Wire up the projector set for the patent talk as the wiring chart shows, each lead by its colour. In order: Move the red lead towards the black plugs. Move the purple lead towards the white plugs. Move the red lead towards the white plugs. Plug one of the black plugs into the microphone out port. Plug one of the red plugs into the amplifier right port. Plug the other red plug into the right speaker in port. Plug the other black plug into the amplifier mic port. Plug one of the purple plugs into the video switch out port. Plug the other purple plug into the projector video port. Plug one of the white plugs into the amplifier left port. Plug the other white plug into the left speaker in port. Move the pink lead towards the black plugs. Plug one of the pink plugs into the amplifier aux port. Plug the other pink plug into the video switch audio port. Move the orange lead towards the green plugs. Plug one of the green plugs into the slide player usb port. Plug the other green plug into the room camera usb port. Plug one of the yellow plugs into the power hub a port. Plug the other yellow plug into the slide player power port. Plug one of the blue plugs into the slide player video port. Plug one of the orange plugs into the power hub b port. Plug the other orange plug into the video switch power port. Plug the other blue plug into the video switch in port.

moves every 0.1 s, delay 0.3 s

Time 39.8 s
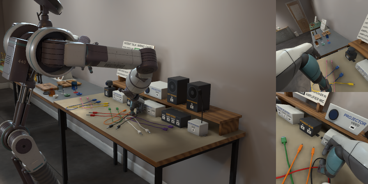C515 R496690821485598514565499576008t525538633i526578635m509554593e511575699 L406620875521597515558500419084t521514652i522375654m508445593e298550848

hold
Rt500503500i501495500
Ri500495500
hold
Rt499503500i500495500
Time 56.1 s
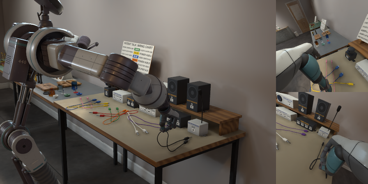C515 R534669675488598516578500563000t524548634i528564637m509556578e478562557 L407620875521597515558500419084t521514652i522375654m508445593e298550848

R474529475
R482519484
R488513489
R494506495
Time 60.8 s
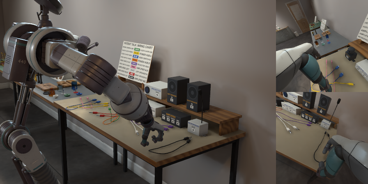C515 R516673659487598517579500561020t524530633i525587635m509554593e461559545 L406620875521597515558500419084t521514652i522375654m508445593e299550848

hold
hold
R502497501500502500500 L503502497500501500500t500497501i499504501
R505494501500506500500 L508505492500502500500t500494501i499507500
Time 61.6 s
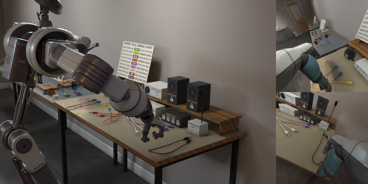C515 R518669659488598518584500555020t524530633i525587635m509554593e460560545 L409622872521597515556500417073t522507653i521383655m508445593e301549849

R525473506501529500500 L540524461499511501500t500489500i500510496e548496511
R525473507501530499500 L541526460500512500500t500490499i501510490e550497510
R524474507500530499500 L541525460500512500500t500490493i502510485e552499508
R524474506500530499500 L540525459499512500500t502489486i503509485e552503506
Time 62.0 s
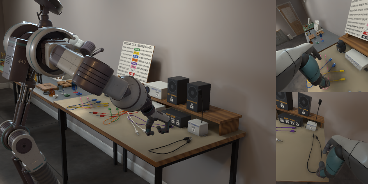C515 R527660661494597522597500523020t524530633i525587635m509554593e461561545 L423630858522597511544500410054t522494653i522395654m508445593e317548853

R524472507500530499500 L540522460499512500500t502489482i502509490e552504503
R523474507500530500500 L540525460499512501500i502510496e554507501
R524473508500530500500 L541525460499512500500t500494493i501510499e556508498
R524474508500530500500 L541526460499512500500t500493498i501505500
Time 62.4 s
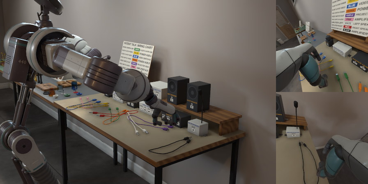C515 R537649663505597524598500481020t524530633i525587635m509554593e471562551 L440640841523597507528501404032t524479640i524409636m508445593e339549856

R524475508500530499500 L540525460499512500500t500490499i501505500
R524474508500529499500 L540523461500512500500
R521478507499525500500 L540524460500512500500t500497500i500503500e553513488
R517482506499521500500 L540525460500511500500t500499500e553513486
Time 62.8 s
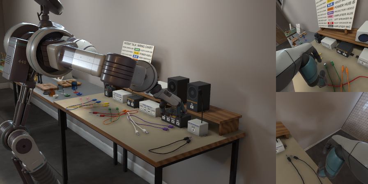C515 R547638666514597521582500443020t524530633i525587635m509554593e485559563 L456651825522597503512500401019t524471634i526417635m508445593e361553854

R512487504499515500500 L541524459499511500500t500499500e551514484
R508492502499510500500 L540525459499512500500t500497500e548516482
R504495501500505500500 L540524460500512500500t500499499i500503499
L538524462500511500500t501494497i501507497m500500497
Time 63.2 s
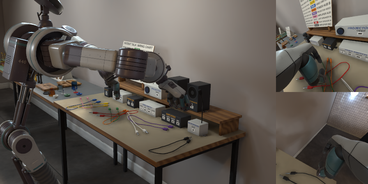C515 R554631668521597516562500422020t524530633i525587635m509554593e495555573 L472661809521598499497500400013t524466633i526420635m508445593e383558849

L532527469500509500500t501500500i500501500m501500500
L525528479500506499500t500499501i500498501m500500501
L515525489500503499500i499496502
L507518496
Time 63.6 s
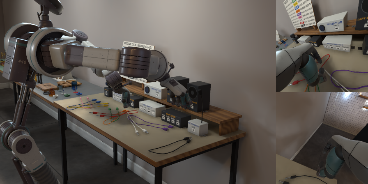C515 R555630668521597515558500419020t524530633i525587635m509554593e497555575 L487671793520598496482500402007t525462632i527424634m508445591e400565840

L501509500
hold
L500500501
hold
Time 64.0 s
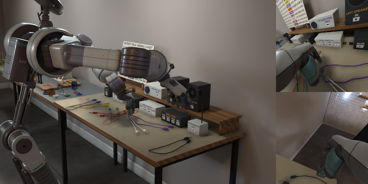C515 R555630668521597515559500419020t524530633i525587635m509554593e497555575 L491679790520598496479500402010t524463633i526421635m508445593e405571837

hold
hold
L501500500500502500500
L503501501500504500500
L507503501500508500500
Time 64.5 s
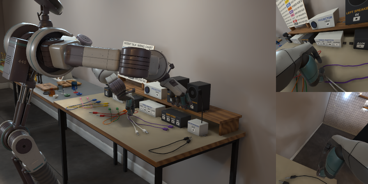C515 R555630668521597515559500419020t524530633i525587635m509554593e496555575 L492679790521598496479500402010t524463633i526421635m508445593e405571837

L510505502500511500500
L513507502499515500500
L514509502499516500500
L510512501500512500500e500500500
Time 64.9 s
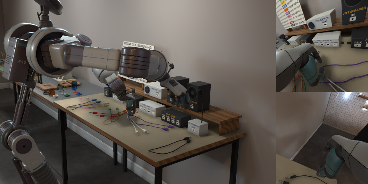C515 R555630668521597515559500419020t524530633i525587635m509554593e496555575 L494680791520598494470500405010t524463633i526421635m508445593e404570837

L505515501500506499500e502504498
L501513500
L500508500
hold
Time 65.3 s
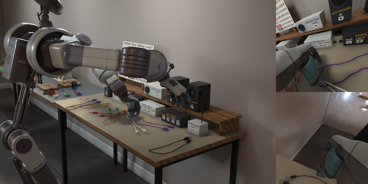C515 R555630668521597515559500419020t524530633i525587635m509554593e496555575 L498684791518598491454500411010t524463633i526421635m508445593e404570837

hold
hold
Lt500495500i501504500
Lt500494500i501505500
Li501505500
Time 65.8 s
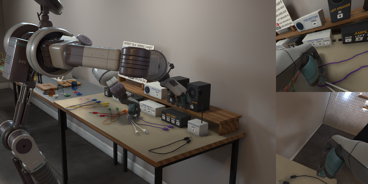C515 R555630668521597515559500419020t524530633i525587635m509554593e496555575 L498686791519598491454500411010t524463633i526421635m508445593e404571837

Lt500497500i500505500
Lt500498500i500505500
Lt500498500i500505500
Lt500497500i501505500
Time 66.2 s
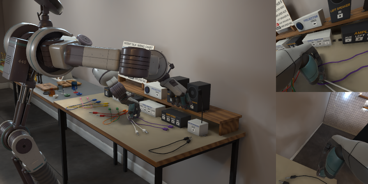C515 R555630668521597515559500419020t524530633i525587635m509554593e496555575 L498686791519598491454500411001t524457634i527426636m508445593e404571837

Lt500496500i501505500
Lt500496500i501505500
Lt500495500i501505499
Lt500495499i501506498
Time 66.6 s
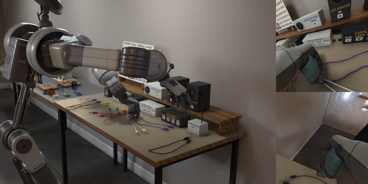C515 R555630668521597515559500419020t524530633i525587635m509554593e496555575 L498686791519598491454500411000t524455634i528432636m508445593e404571837

Lt501494496i501506496m500500499
Lt502484490i503516489m500500496
Lt504474483i505524482
Lt504472482i506526481m500500496
Lt504475484i505523484m500500496
L500501500m500500496
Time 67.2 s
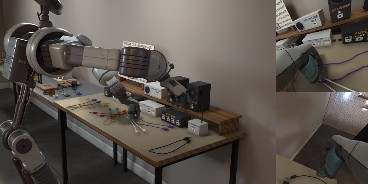C515 R555630668521597515559500419020t524530633i525587635m509554593e496555575 L498686791519598491454500411000t525452633i528435635m508445591e404571837

Lm500500496
Lm500500496
Lm500500496
Lm500500496
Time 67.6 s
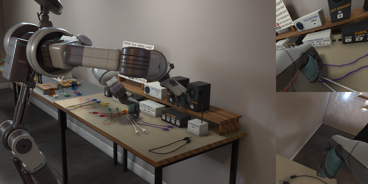C515 R555630668521597515559500419020t524530633i525587635m509554593e496555575 L498687791519598491454500411000t525449632i528437633m508445586e404572837

Lm501500496
Lm500499497
hold
L500498500
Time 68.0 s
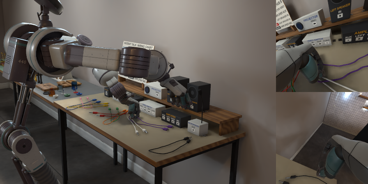C515 R555630668521597515559500419020t524530633i525587635m509554593e496555575 L498687791519598491454500411000t524450632i528437634m508445581e404572837

L500494499500499500500
L500487498500498500500
L500479496500496500500
L500470494500495500500
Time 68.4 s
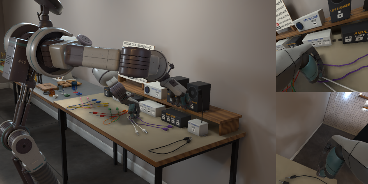C515 R555630668521597515559500419020t524530633i525587635m509554593e496555575 L498686791519598491455500411000t524450632i528437634m508444578e404571837

L499463492500493501500
L499459492500492501500
L500456491500492500500
L499457491500494500500e504475498
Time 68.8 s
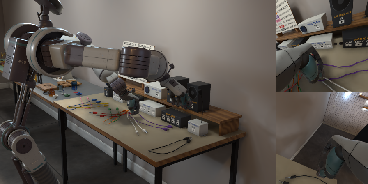C515 R555630668521597515559500419020t524530633i525587635m509554593e496555575 L498675789520598492461500408000t524450632i528437634m508444578e405566838

L499456490500496501500
L499456489500497501500
L500457488500499501500
L500457488500501500500
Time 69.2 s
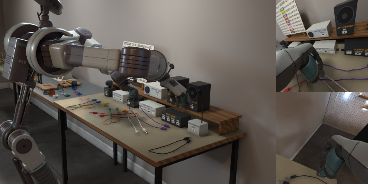C515 R555630668521597515559500419020t524530633i525587635m509554593e496555575 L497657785521598493469500405000t524450632i528437634m508444578e406556837

L500456489500502500500
L499457488500502501500
L499457488500502501500e499472497
L499457488500503500500e498472497
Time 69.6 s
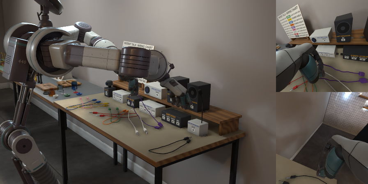C515 R555630668521597515559500419020t524530633i525587635m509554593e496555575 L497640781521598493469500405000t524450632i528437634m508444578e405547837

L500456489500503500500
L500457490
L500455492500502500500
L500456494500502500500
